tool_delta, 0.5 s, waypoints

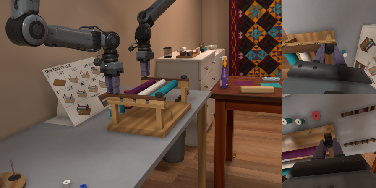R 8 280 1452, 0 100 1, 45 0 89, 27. L -136 283 1144, -1 100 -1, -76 0 65, 29. Base. Camera 1262, -2 26 97, 100 6 0

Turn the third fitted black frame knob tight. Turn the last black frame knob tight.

R500500500500499616473 L500500500500500617471 B500500500
